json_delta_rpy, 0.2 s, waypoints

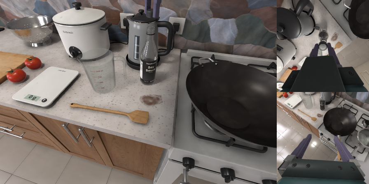R 338 -69 353, 9 66 -75, 98 -20 -6, 80. L 402 445 279, 0 0 -100, 7 -100 0, 30. Camera 140 70 396, 35 60 -72, 87 -50 0

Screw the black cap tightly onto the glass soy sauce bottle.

{"right": {"position": {"x": 0.0, "y": 0.1, "z": 0.0}}, "left": {"position": {"x": 0.1, "y": -2.5, "z": -13.7}, "rotation": {"roll": -0.1, "pitch": -0.4, "yaw": -0.6}, "grip": 0.00}}
